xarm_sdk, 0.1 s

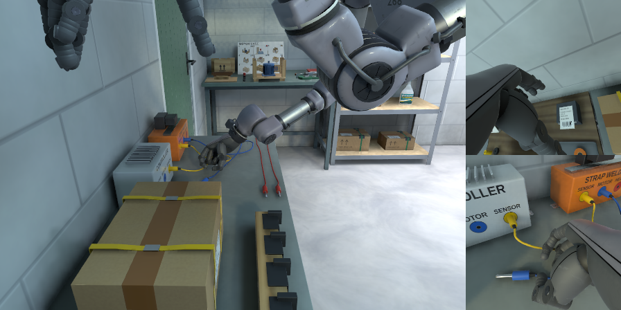R 363 -454 30, 46 33 -82, 40 -91 -13, 10, tips 15 29 109, 22 64 109, 5 43 74, -11 40 66, -27 38 59. L 603 155 473, 0 0 -100, -100 0 0, 96, tips 15 12 123, 26 -105 124, 5 -106 125, -16 -106 122, -40 -102 103. Base. Camera 640 465 498, -34 -85 -40, -93 38 -2
right.set_servo_cartesian([363.0, -453.6, 29.6, -170.8, -33.5, 18.9])
right.set_gripper_position(84)
right.move_thumb(15.4, 29.0, 108.5)
right.move_index(22.4, 63.7, 109.4)
right.move_middle(5.0, 43.2, 74.2)
right.move_ring(-11.3, 39.8, 65.9)
right.move_little(-27.1, 38.0, 59.2)
left.set_servo_cartesian([602.7, 155.2, 473.3, 180.0, -0.1, -90.0])
left.set_gripper_position(850)
left.move_thumb(15.0, 12.0, 123.1)
left.move_index(25.9, -105.4, 124.4)
left.move_middle(5.0, -106.2, 125.3)
left.move_ring(-16.1, -106.4, 121.7)
left.move_little(-39.7, -102.0, 103.2)
base.move(0.0, 0.0, 0.0)

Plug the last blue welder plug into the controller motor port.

right.set_servo_cartesian([375.6, -441.8, 20.6, -170.7, -33.5, 18.8])
right.set_gripper_position(85)
right.move_thumb(14.9, 28.6, 108.6)
right.move_index(22.2, 64.3, 109.5)
right.move_middle(5.0, 43.6, 74.1)
right.move_ring(-11.5, 40.5, 65.7)
right.move_little(-27.3, 37.9, 58.9)
left.set_servo_cartesian([603.0, 155.6, 473.7, 180.0, 0.0, -90.0])
